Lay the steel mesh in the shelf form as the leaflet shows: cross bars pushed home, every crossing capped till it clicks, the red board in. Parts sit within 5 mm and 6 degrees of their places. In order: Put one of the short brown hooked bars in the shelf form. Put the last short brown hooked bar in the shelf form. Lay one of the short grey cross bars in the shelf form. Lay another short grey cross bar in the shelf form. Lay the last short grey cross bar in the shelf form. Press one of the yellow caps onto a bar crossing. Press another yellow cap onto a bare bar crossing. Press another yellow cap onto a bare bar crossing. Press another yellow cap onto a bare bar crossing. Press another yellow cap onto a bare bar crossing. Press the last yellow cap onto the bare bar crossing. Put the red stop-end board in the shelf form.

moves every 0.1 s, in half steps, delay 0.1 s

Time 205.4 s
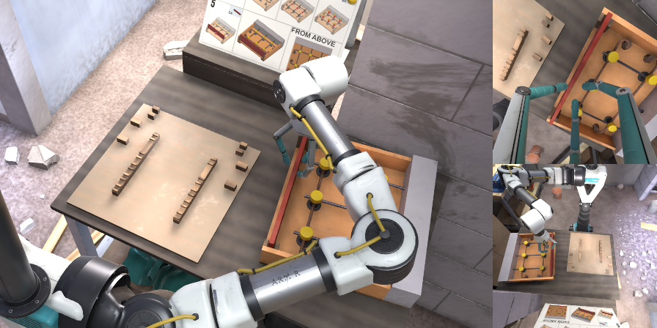C554 R544762442496600499594503465034t500477699i520512699m480512699e560689352

done
